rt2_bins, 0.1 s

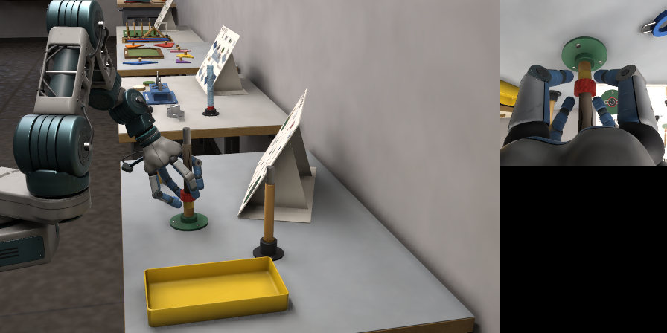R 498 108 84, 47 -26 -84, 87 31 39, 56, tips 0 -37 157, 38 0 157, 0 38 157, -38 0 157. Base. Camera 107 -1155 642, 38 86 -35, 91 -40 1

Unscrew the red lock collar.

0 129 128 128 128 129 87 166 128 128 128 128 128 128 128 128 128 128 128 128 128 128 128
